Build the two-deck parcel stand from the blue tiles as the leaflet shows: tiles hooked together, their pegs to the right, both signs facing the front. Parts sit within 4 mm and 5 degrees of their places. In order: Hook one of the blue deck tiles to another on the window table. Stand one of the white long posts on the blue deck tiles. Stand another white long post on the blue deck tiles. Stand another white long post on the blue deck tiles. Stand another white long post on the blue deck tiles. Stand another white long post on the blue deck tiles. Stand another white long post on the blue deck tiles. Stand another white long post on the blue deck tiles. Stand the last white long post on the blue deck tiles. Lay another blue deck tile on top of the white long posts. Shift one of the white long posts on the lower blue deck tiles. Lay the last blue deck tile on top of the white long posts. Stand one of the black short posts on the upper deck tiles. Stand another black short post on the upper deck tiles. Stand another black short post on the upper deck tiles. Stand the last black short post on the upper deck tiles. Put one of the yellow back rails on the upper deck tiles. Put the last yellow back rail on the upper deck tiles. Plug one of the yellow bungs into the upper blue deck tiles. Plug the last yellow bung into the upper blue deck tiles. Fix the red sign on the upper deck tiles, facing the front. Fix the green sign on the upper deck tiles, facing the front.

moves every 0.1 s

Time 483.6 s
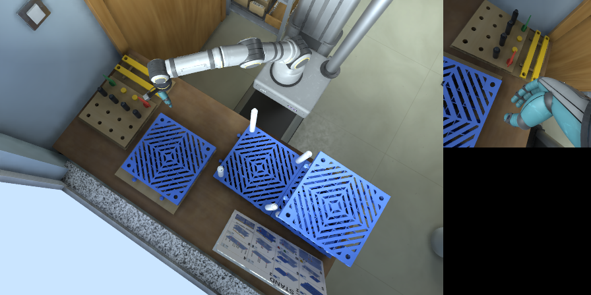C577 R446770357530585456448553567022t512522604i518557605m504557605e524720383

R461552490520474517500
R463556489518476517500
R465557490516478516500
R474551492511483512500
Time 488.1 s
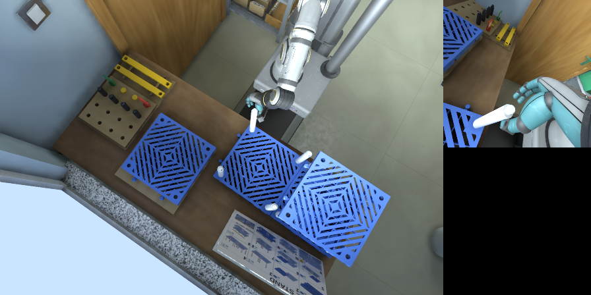C577 R532767350503598480441518579044t512511605i518568605m504568605e572692411

R499500500
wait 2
R499506499t500507500i500494500m500495500
R499512498t500512500i500489500m500489500
R499517497t500513500i500488500m500488500
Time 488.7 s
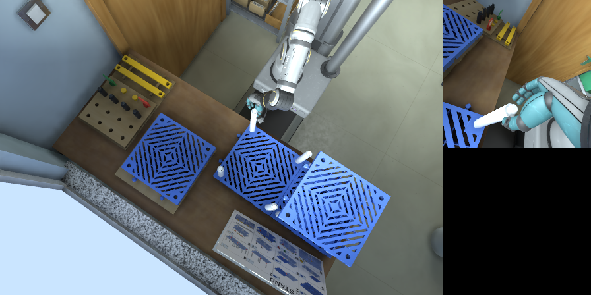C577 R532770350503598480441518579030t512518605i518561605m504561605e571692410

R500517497t500511500i500489500m500488500
R500511498t501508498i500495499m500498499
Rt502521493i499488496m500495498
Rt504533484i499481492m500491496
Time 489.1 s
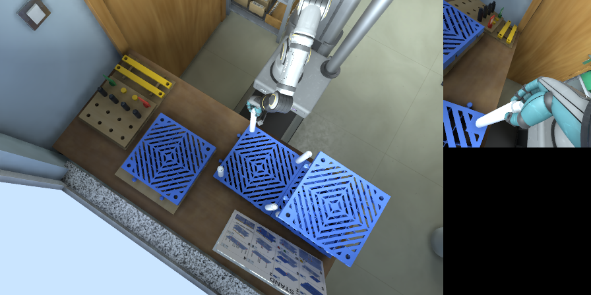C577 R532773349503598480442518579019t513524604i518555605m504556605e571692408

R499501500t504534483i499478490m500489495
Rt505534483i499476490m500487495
Rt504530485i500478491
Rt504531484
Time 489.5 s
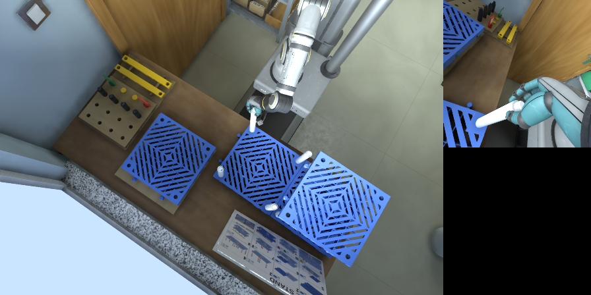C577 R532773349503598480441518579014t512527604i523551604m502556605e571692408

R499501499t504530485
R500500496502500500500t504527487i494486494
R500500493505500501500t504524489i494490495
R501499490506500501500t505523490i494491496m502486495
